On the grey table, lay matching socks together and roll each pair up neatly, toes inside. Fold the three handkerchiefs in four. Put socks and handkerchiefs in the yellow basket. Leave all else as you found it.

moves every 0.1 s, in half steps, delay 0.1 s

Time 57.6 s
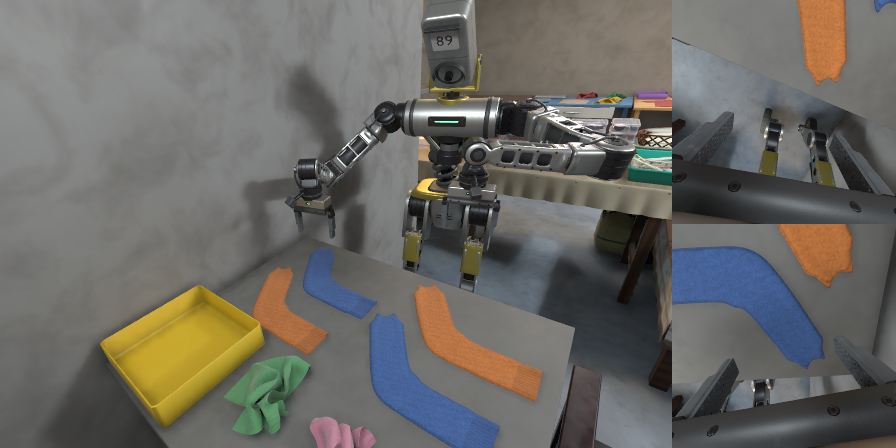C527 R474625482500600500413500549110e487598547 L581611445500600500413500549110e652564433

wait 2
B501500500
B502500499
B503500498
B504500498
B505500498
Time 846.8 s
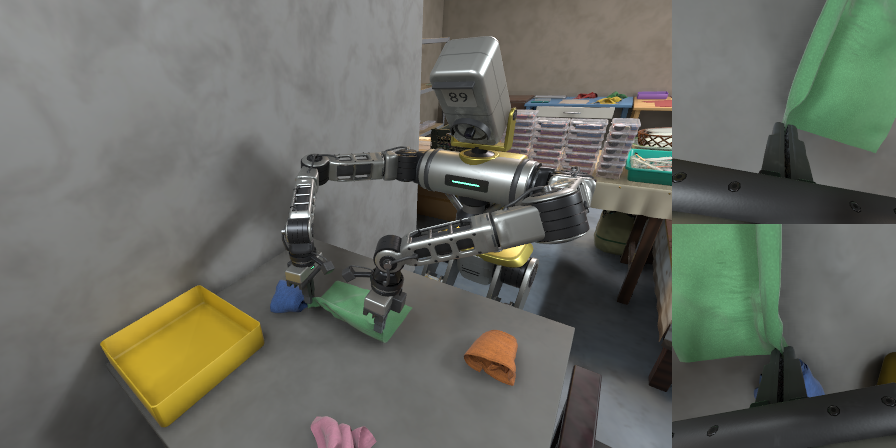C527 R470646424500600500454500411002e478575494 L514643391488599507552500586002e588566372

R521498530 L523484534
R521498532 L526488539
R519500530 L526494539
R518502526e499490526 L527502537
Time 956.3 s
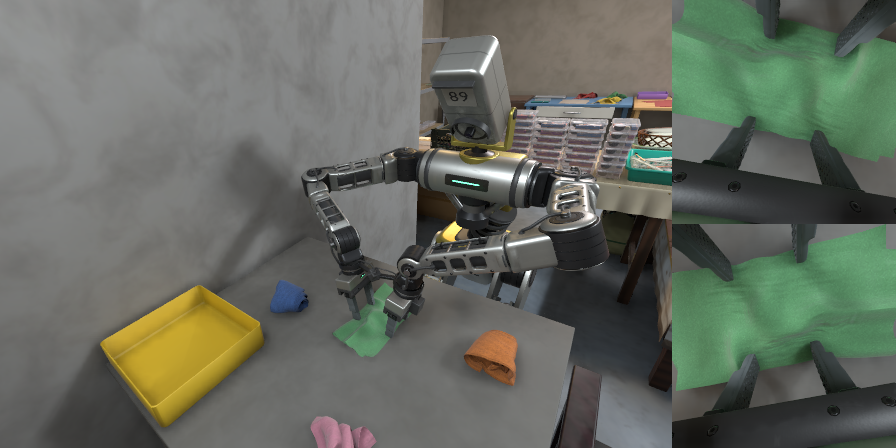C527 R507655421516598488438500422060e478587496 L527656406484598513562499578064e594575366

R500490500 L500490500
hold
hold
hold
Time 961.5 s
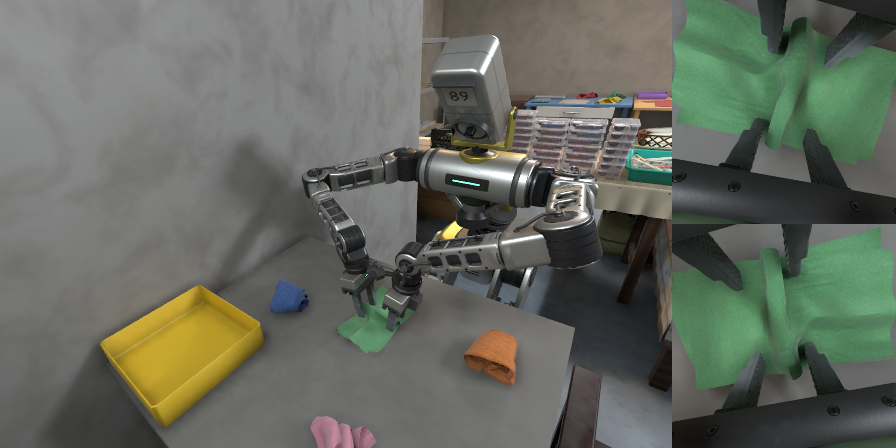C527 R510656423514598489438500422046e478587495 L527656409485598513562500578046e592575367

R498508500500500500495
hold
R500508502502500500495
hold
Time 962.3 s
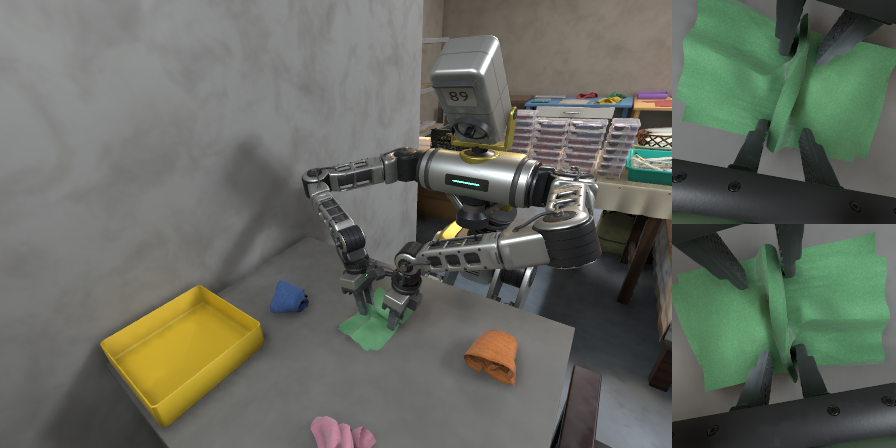C527 R510656423514598488438500422022e478587495 L526656409485598512562500579032e592575368

R498508500502500500495 L500508498500500500495
hold
R498508500500500500495 L500508498500500500495
hold
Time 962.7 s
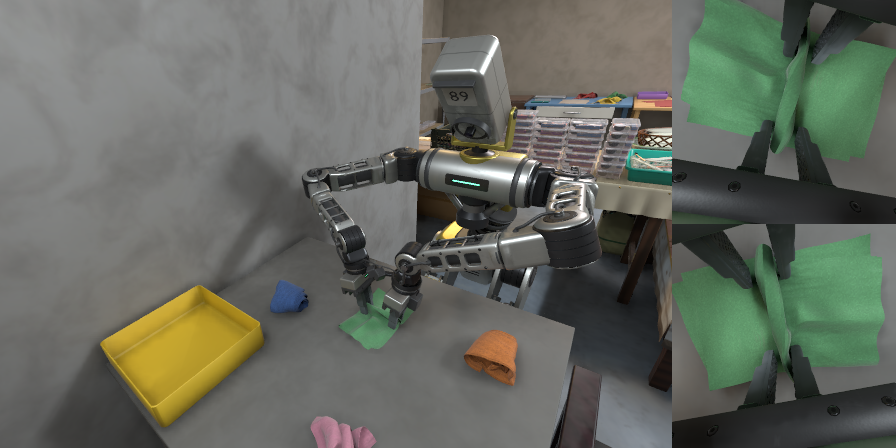C527 R510656422514598489438500421013e478587495 L526656409485598512562500579023e592575368

R500508502500500500496 L500508498498500500495
hold
R498508500500500500497 L500508498500500500495
hold
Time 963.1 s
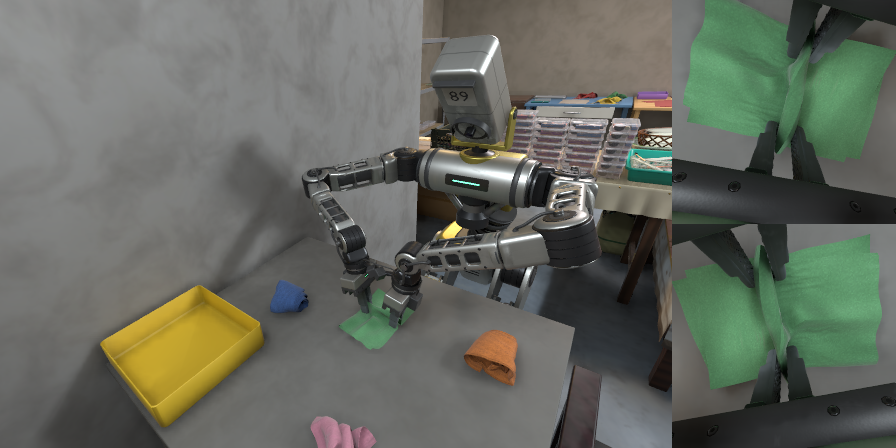C527 R509656422513598488438499421004e478587495 L526656409485598512562500579015e592575368

R500508502502500498497 L500508498500500500495
hold
R500508502
R500508502500500500500
L500508498498500500496
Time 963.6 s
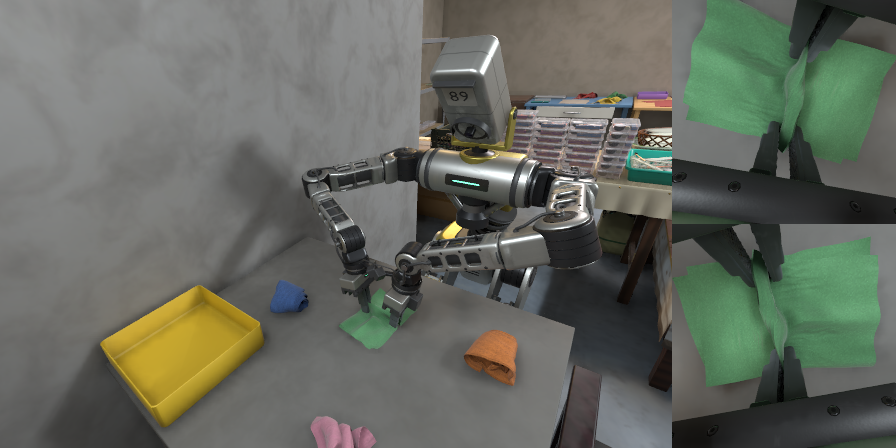C527 R509656422514598489438500421003e478587495 L526656409485598512562500579013e592575368

R500508502500500500505
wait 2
R500510502
L500506498
R500508502
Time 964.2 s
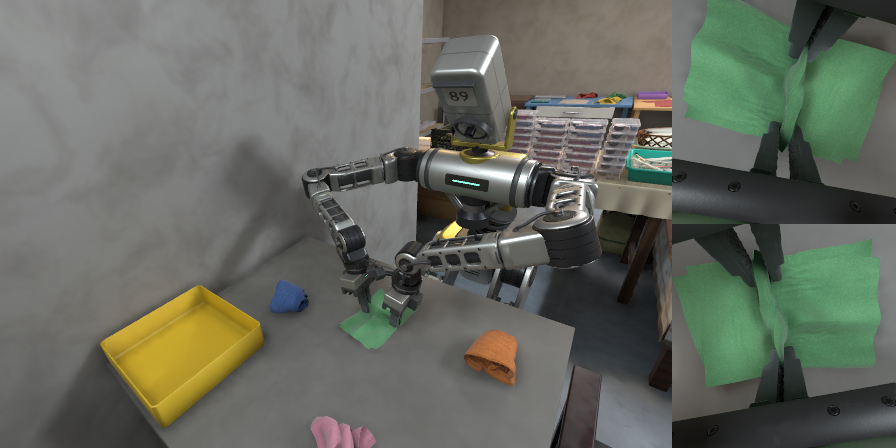C527 R509656422514598488438499421003e478587495 L526656409485598512562500579012e592575368

L500508498
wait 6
R500508502502500498490 L500506498500500500490
R500506502
hold
L502504500
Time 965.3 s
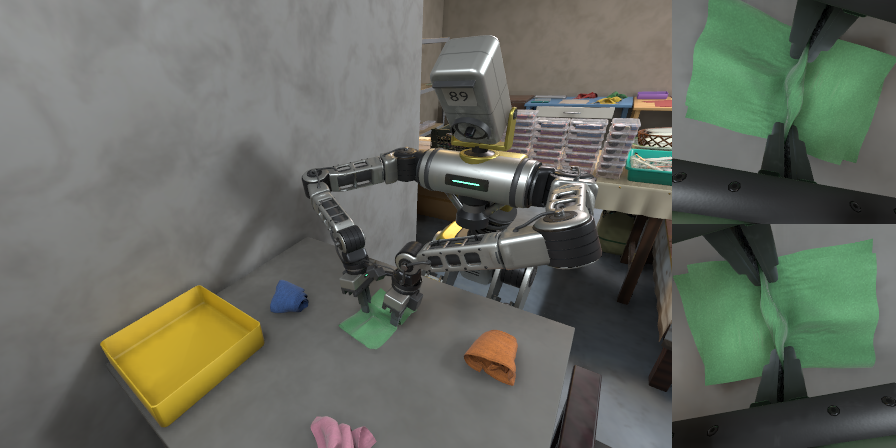C527 R509656422514598489438500421003e478587495 L526656409484598512562500578003e592575368

R500504502
hold
L500504498500500498500
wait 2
L502504500
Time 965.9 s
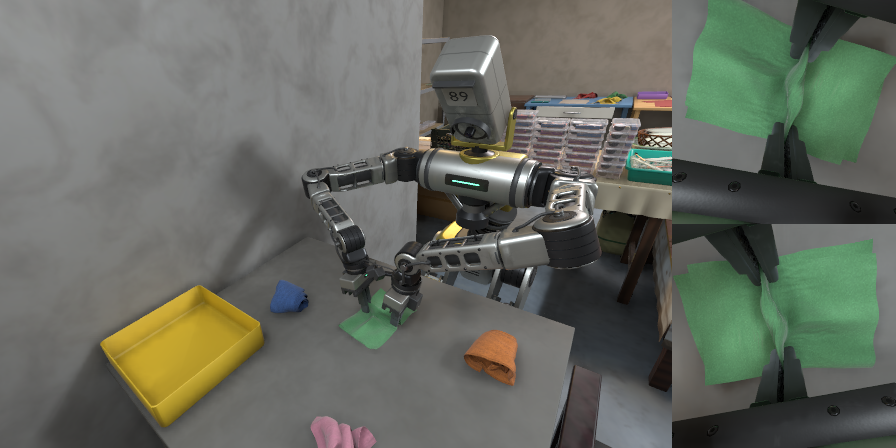C527 R509656422514598489438500421003e478587495 L526656409485598512562500578003e592575368

hold
hold
R500502502 L502500500
R500498502 L502496500
R500488502 L500488498
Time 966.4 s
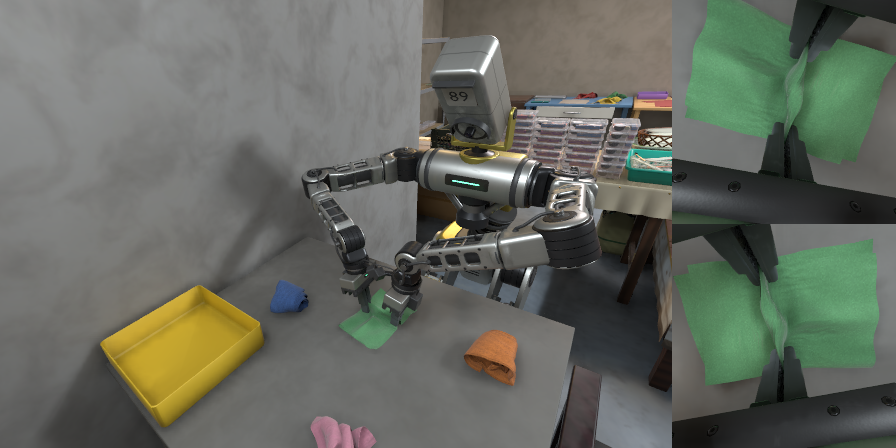C527 R509656422514598489438500421003e478587495 L527656409485598512562500578003e592575368

R500480500 L500480498
R500478500 L500478500
R498478500 L500478500
R498476500 L500478500
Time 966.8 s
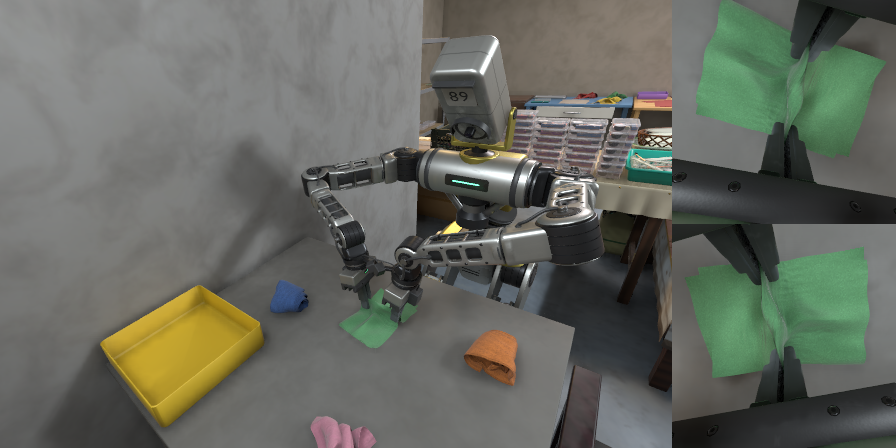C527 R510652423514598489438500421003e478586495 L526652409485598512562500578003e592573367

R500478500 L500478498
R500484500 L500484498
R500490500 L500490500
hold
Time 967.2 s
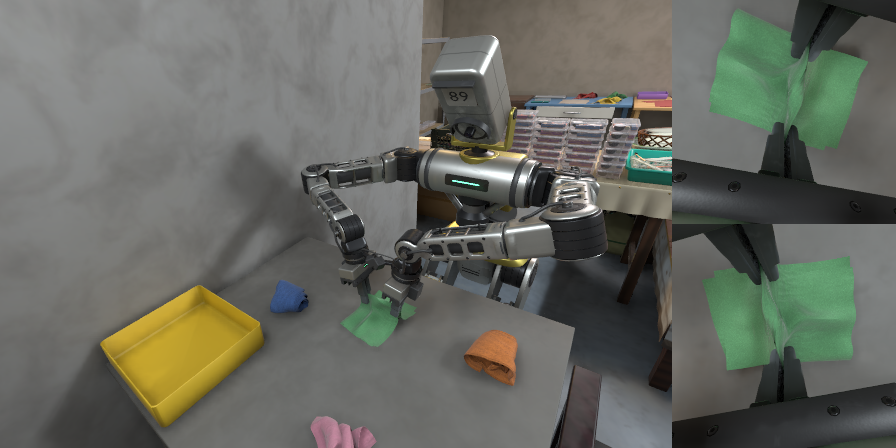C527 R510648423514598489438500421003e478584496 L526648409485598512562500578003e593571367

hold
hold
R500492500500500502500 L500492500502500502500
R500480502 L500480500
R500460502502502504500 L502460500503500506500
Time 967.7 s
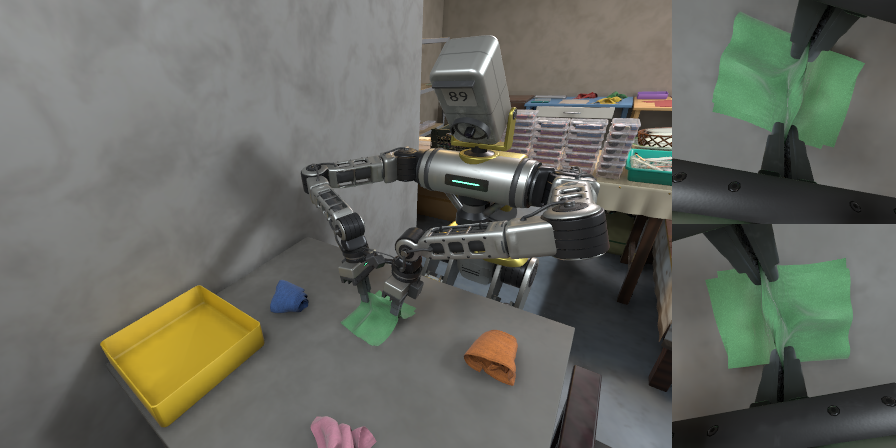C527 R509647423514598489438500421003e478584496 L526647409485598512562500578003e594571367

R498448504504502504500 L502448502507500509500e525476490
R497446508505500507500 L504448502507500509500
R497454512505500507500 L503456506507502509500
R494464520 L499462512
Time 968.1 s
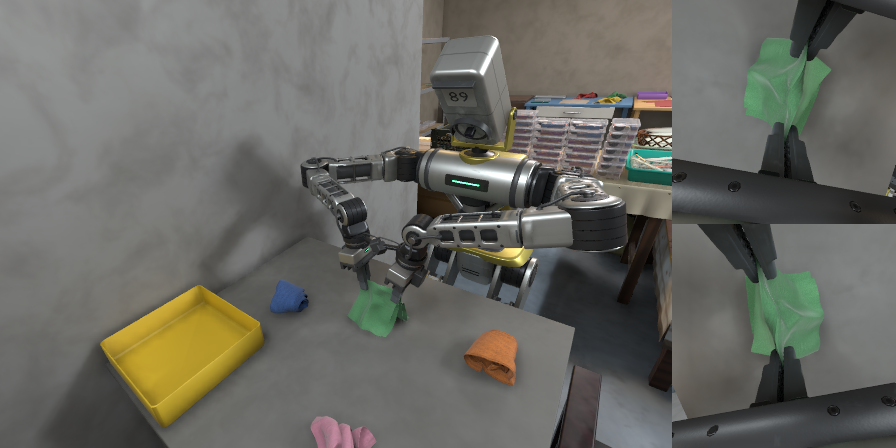C527 R509637423511599491438499422003e478579496 L527637410479597516562500578003e598566365

R487470527 L494468522
R480474540e498482544 L486472537
R475476552 L481476546
R474482558 L479480552
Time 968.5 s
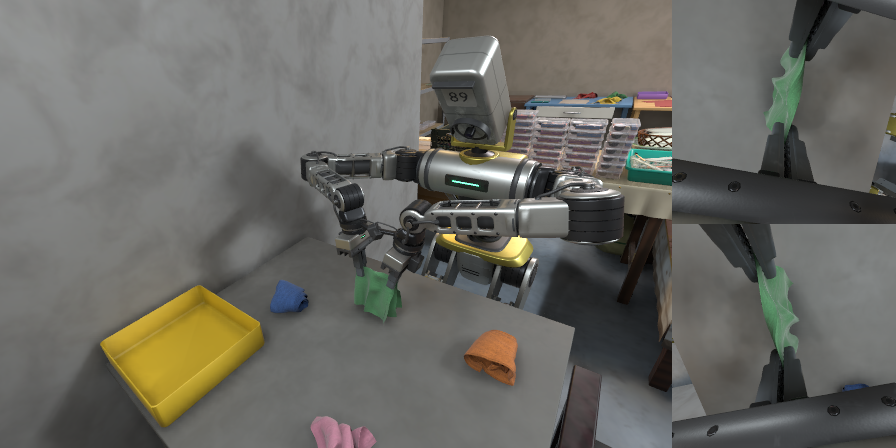C527 R508630428509599492438499422003e477575501 L525630415477596518563500578003e597563366

R474486560 L478484556e461486530
R476492558 L481492554e463484532
R480498556 L485496553
R483502555 L487500551
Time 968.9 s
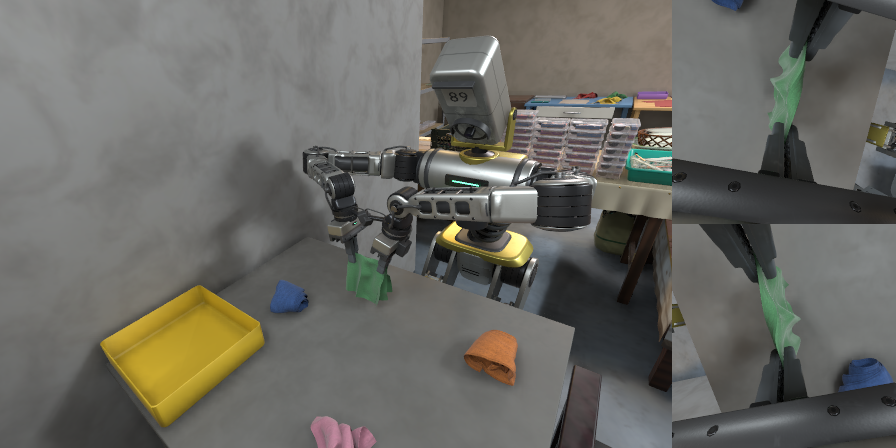C527 R502626442509599491438499422003e478575514 L520627428477596518563500578003e589560373

R485502555 L489500549
R487502555 L491500551
R489502555 L493500552
R488502557 L493502552
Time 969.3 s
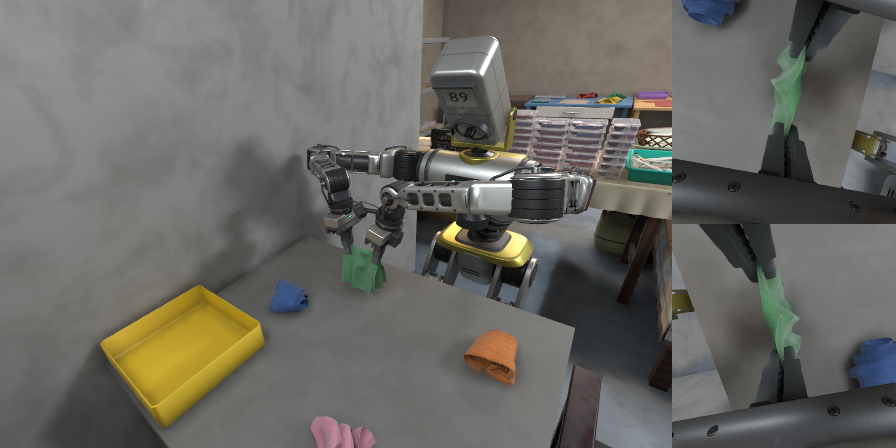C527 R500626453509599492438499422003e480576526 L517626439477596518563500578003e582560379

R490502559 L495502554
R492502560 L496500556e474488538
R494502560 L498500556
R494502560 L498502556
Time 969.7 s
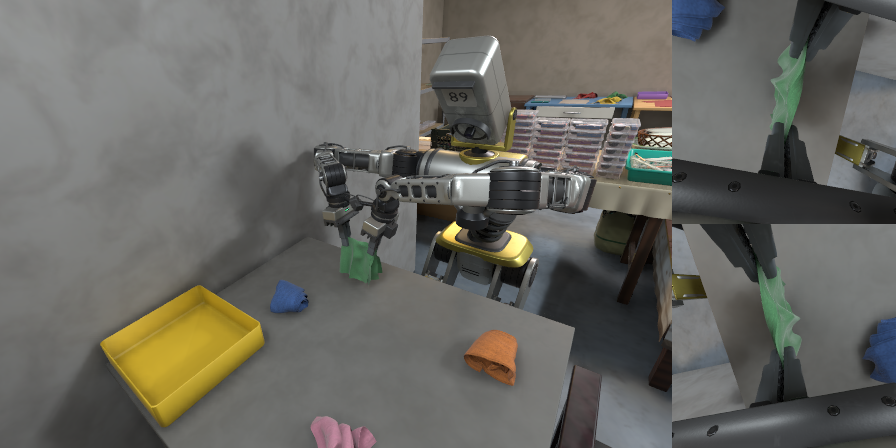C527 R499626465509599492438499422003e485578539 L516626451477596518563500578003e576559387

R494502558 L501502554
R497502546 L502500542
R497502530 L501500526
R497502514 L501500510
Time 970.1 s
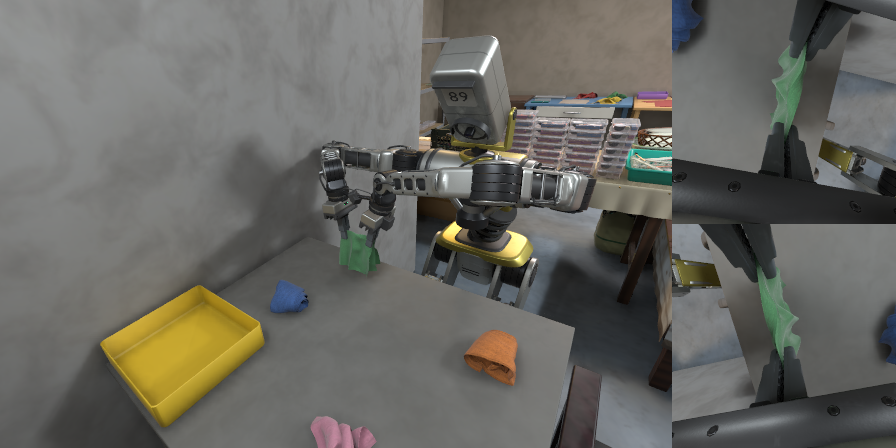C527 R498626475509599492438499422003e492580550 L516626461477596518563500578003e571558394

R497500506
hold
hold
hold
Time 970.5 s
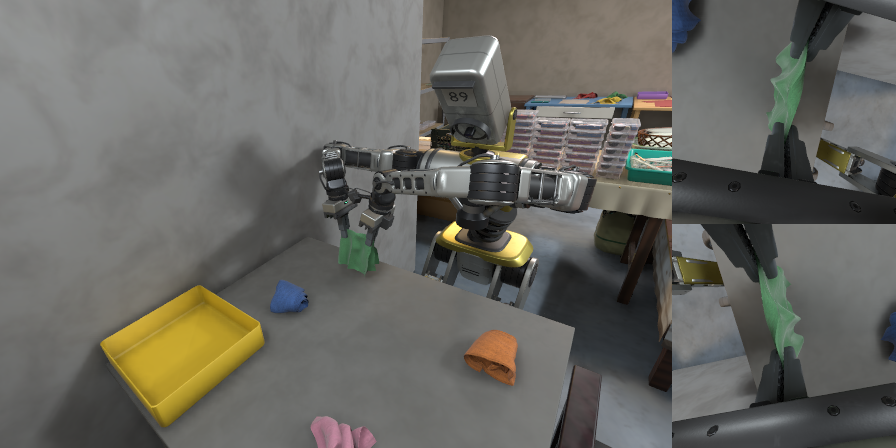C527 R498626476509599492438499422003e493580552 L516626462477596518563500578003e571558395

hold
hold
hold
hold
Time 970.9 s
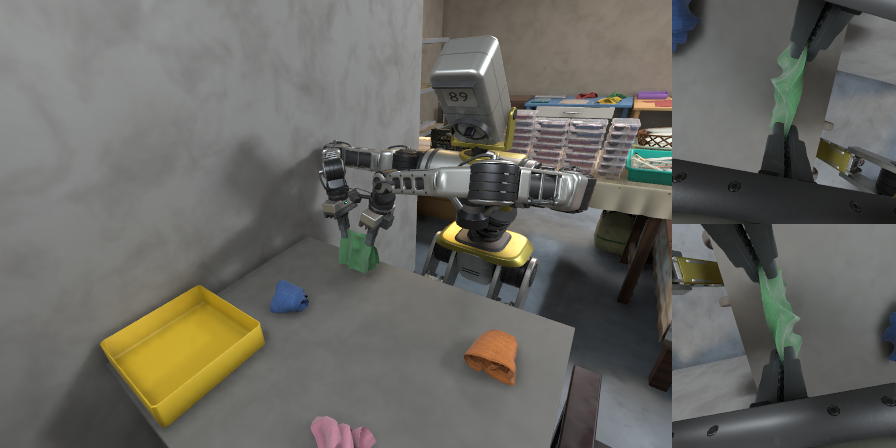C527 R498626476509599492438499422003e493580552 L516626462477596518563500578003e571558395

hold
hold
hold
hold
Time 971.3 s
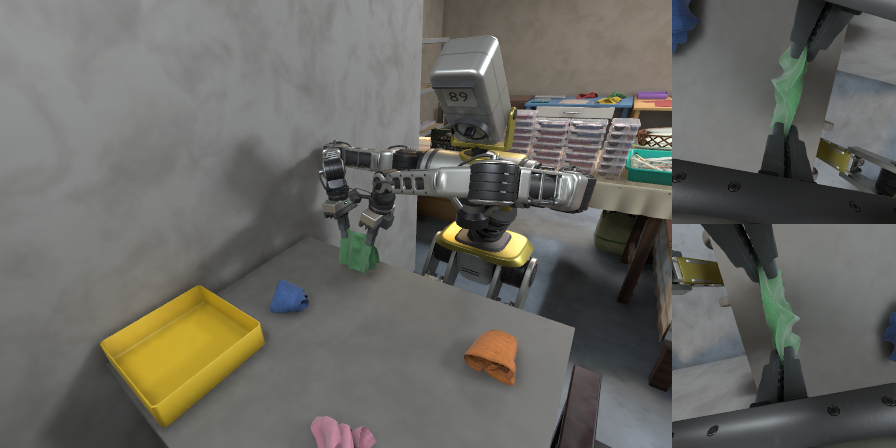C527 R498626476509599492438499422003e493580552 L516626462477596518563500578003e571558395

hold
hold
hold
hold
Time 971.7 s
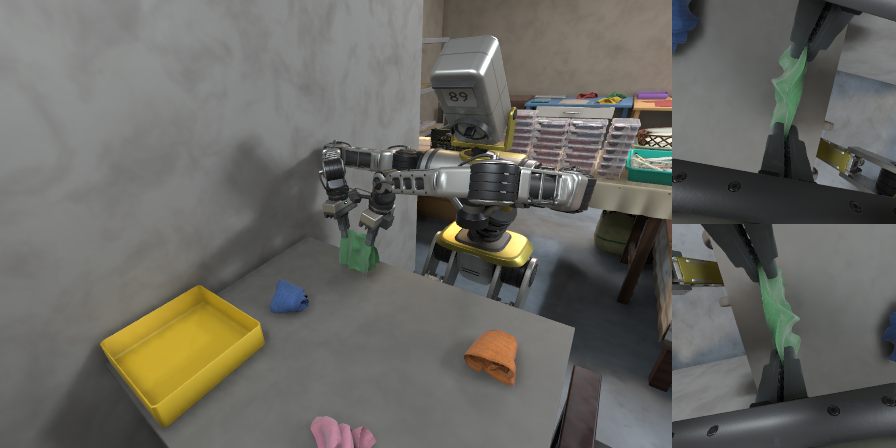C527 R498626476509599492438499422003e493580552 L516626462477596518563500578003e571558395

hold
hold
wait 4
R496502502504500498500 L502502498502500498500
R496504502507500495500 L502502498507500495500
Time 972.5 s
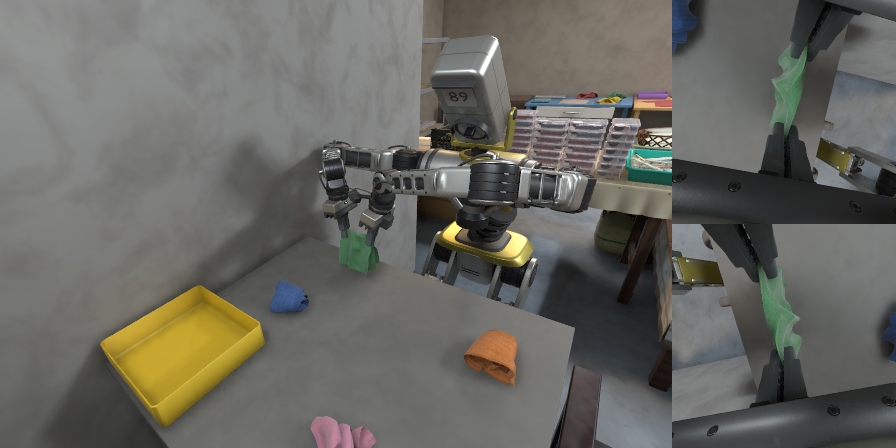C527 R498626476509599492438499422003e493580552 L516626462477596518563500578003e571558395

R498506502513500489500 L502504498511500487500
R498506502519500486500 L502506498516500481500
R498508500522500484500 L502508498518500480500
R498510500522502482500 L502508498518500480500
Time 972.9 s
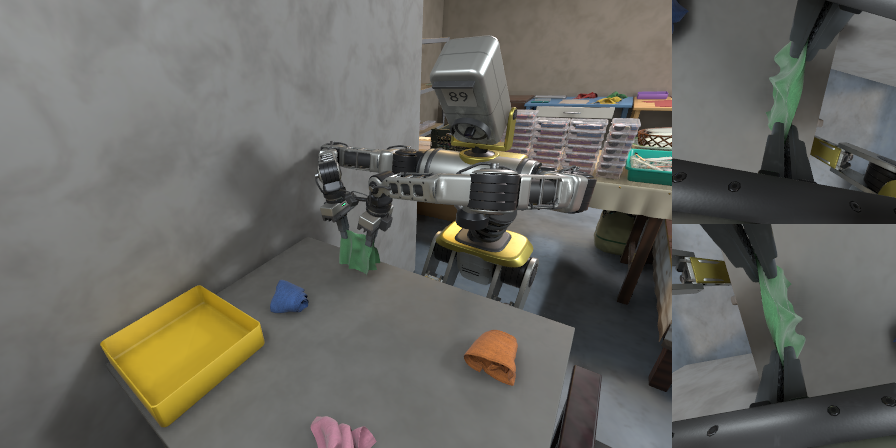C527 R498627476515599498438508422003e490579547 L516627462483595524562492578003e570563393

R498510502522502482500 L502510500518500482500
R498512502520500484500 L500512500518500482500
R496514498517498488500 L497512494516500485500
R491516491513500489500 L493514489513500489500
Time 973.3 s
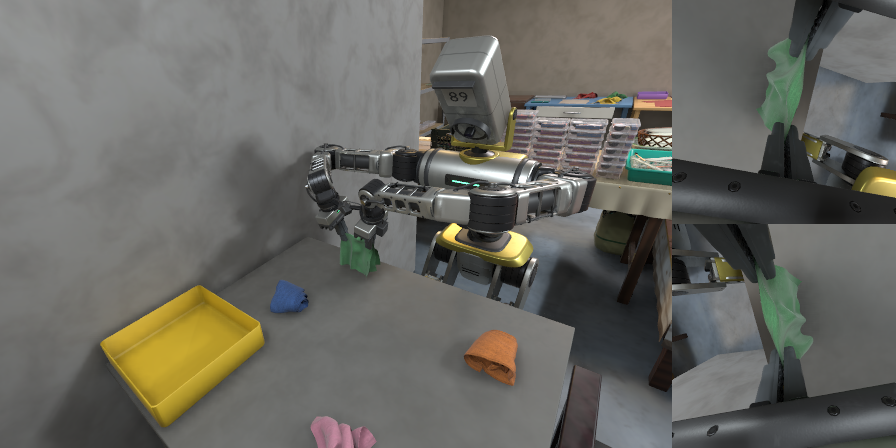C527 R498629476529595514440530426003e485579540 L516629462497592538559471575003e570571391

R485518484511500491500e486496462 L488518481511500491500
R480520478511500493500 L482520476509500491500
R476520474509500493500 L481520472509500491500e498524502
R478522474509500493500 L481520472509500493500e496524504
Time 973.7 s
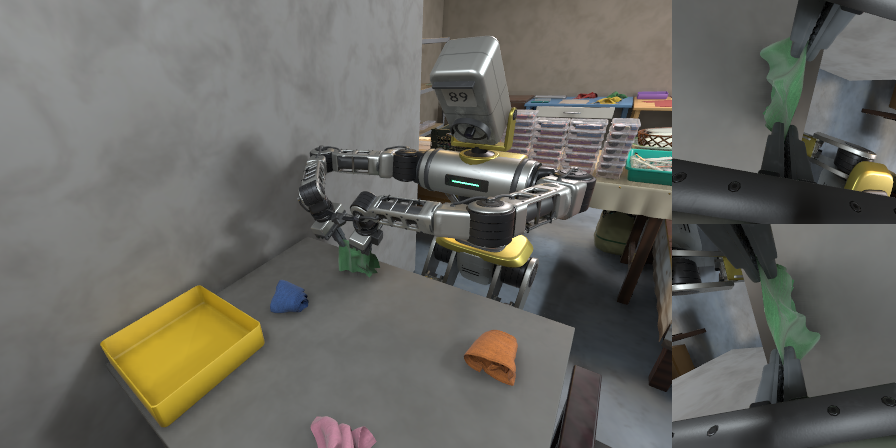C527 R496632472535591522443540428003e482579532 L513632458503589546557460572003e569578391

R480522476506500497500 L482522474507500495500e498520504
R482524480504500498500 L484524478
R482524482 L486524481
R482526482 L486524481
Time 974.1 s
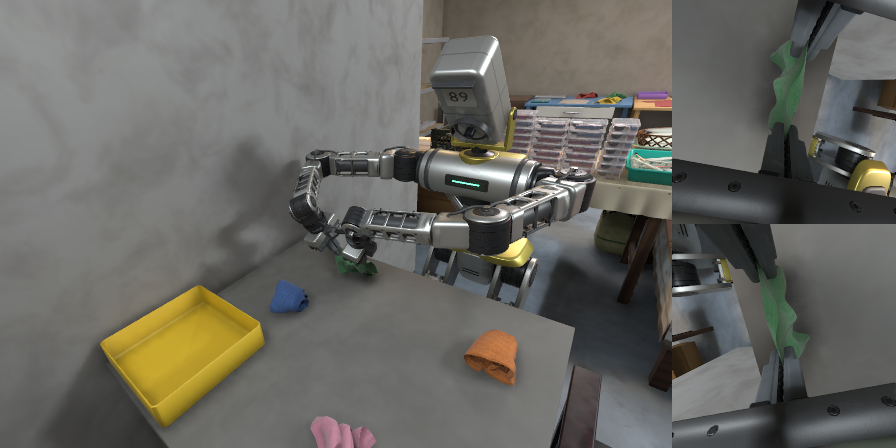C527 R492636467539588526444545430003e479580524 L509636454507586550555455570003e569582392

R484526482 L486524479
R484526482 L486526481
R484526482 L486526481
R484526482 L486526481
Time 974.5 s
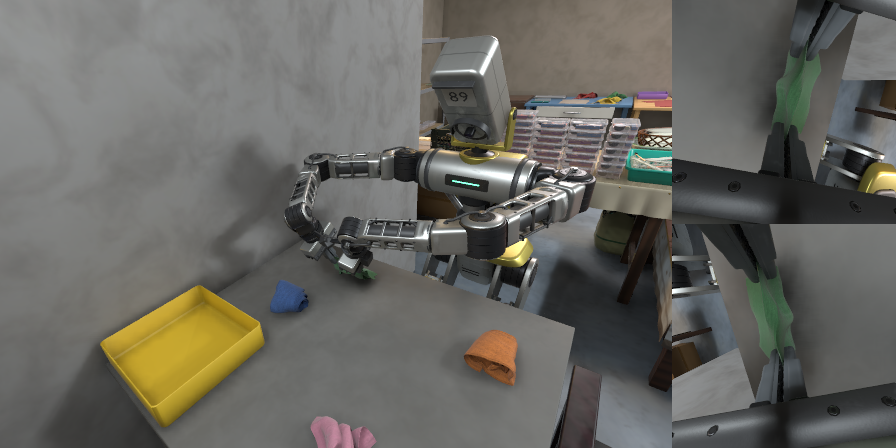C527 R489640463539588526444545430003e478582519 L506640450507586550555455570003e568585393

R484526482 L486526481
R484526482 L486524481
R484526482 L486524479
R484524482 L486524479
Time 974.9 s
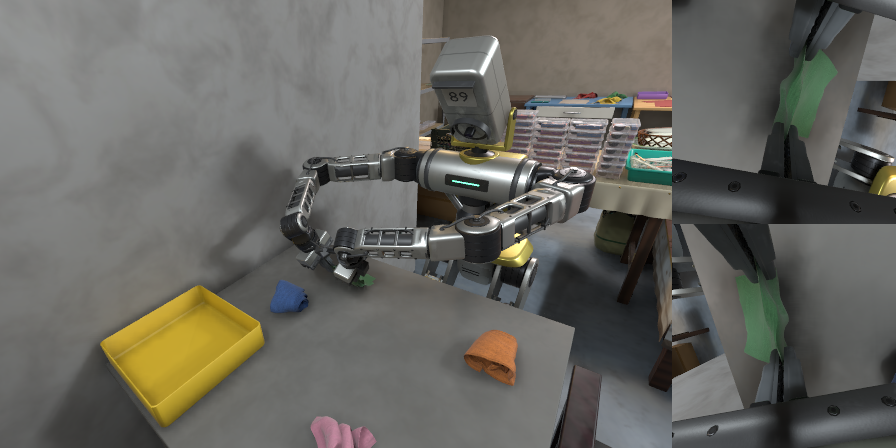C527 R485646459539588527444546431003e477584514 L503646445507586551555455570003e567589396

R482522482 L486524479
R482522482 L484522478
R482520480 L482518478
R482516480 L484516478
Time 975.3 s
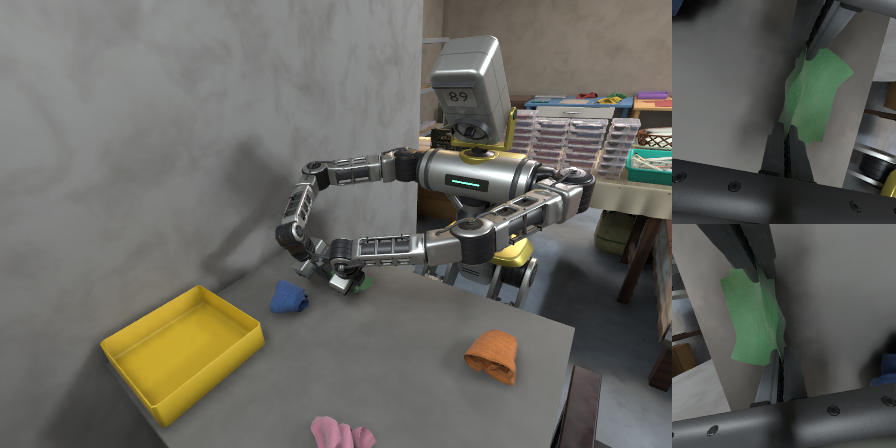C527 R482651455539588526444545430003e477586508 L499651441507586551555455570003e565592399

R485512484 L488512483
R489508491 L493508487
R494504495
hold
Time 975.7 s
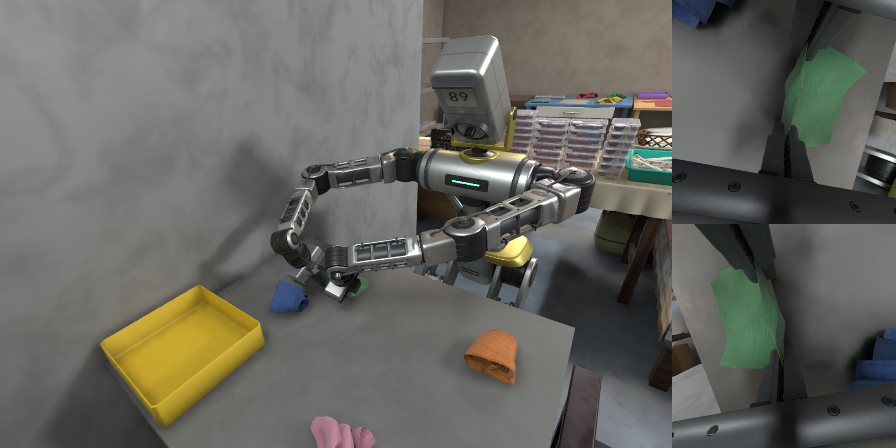C527 R479653451539588527444546431003e477587504 L497653438507586551555455570003e564593404

L500502498
hold
hold
R496500500502500500519 L500500498498500502519
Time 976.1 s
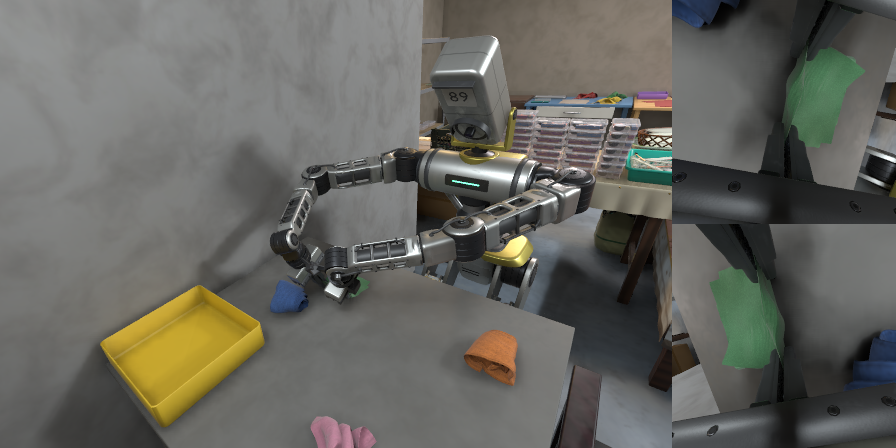C527 R479653451539588526444545430003e477587503 L496653437507586550555455570003e564594405

R494498497 L497498494495498506500
R489494487 L489496485493498513500
R484488478e502490480 L484492476488496519500
R486480481496500504500e499484488 L486486475488496521500e517474453
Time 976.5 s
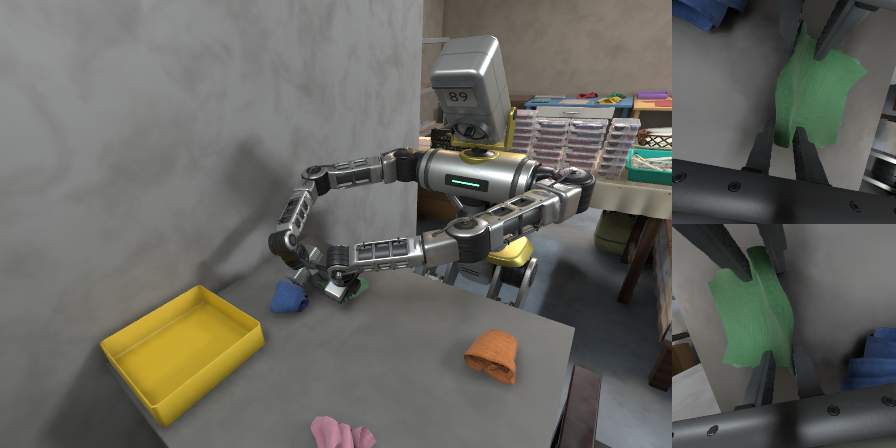C527 R477653450539588527444546431022e477587502 L495653436502588548557460572022e565593401

R491476487491498507500 L492480479490498519500
R493470491487498509500 L500472482490500515500
R497466494487500509500 L504468482491500513500
R496464498487500511500 L508464481491498513500
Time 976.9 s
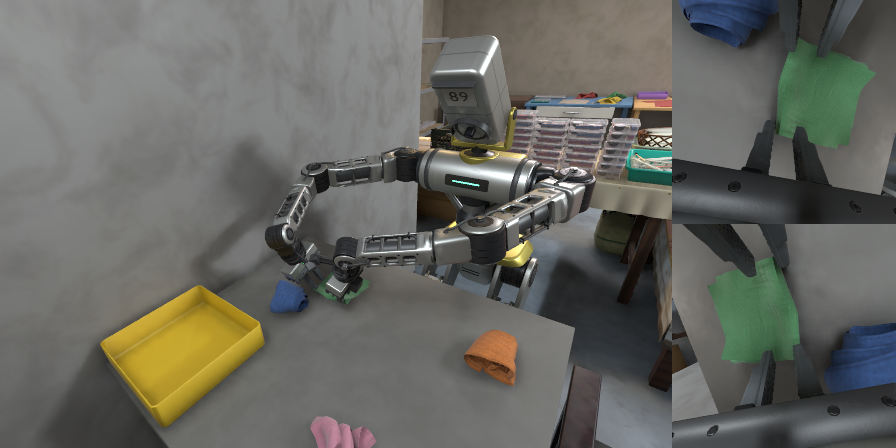C527 R475648447536590524443541429022e477584502 L493649431490591541560473575022e569587392

R496464498487500511500 L510464481493498511500
R496468496487500509500 L510470481493500509500
R497474494489500507500 L510476479493500507500
R495478493489500505500 L512480479496500504500
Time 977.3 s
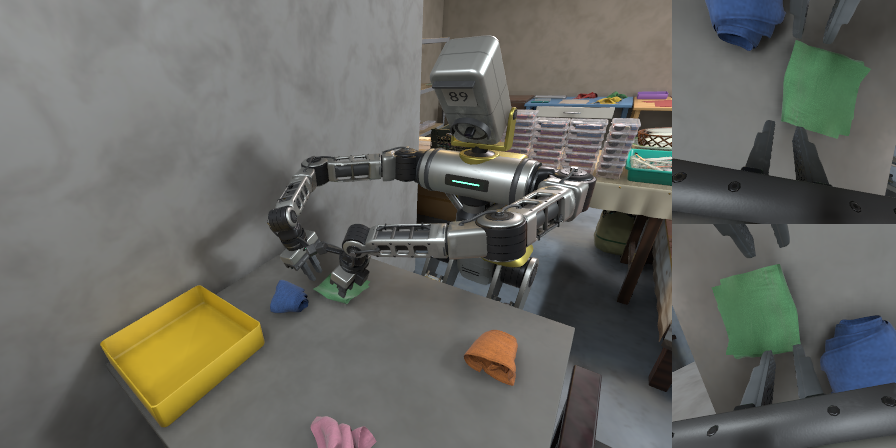C527 R474640446528595513440528425022e477581508 L495641427480592534561484577022e573581384

R495480491489500505500 L510482477498500502500e516478483
R495482491492500503500 L510484477498500502500e516482483
R493480489492502503500 L513482475496500502500e516484483
R493480489492502503500 L515482473496500502500e518486482
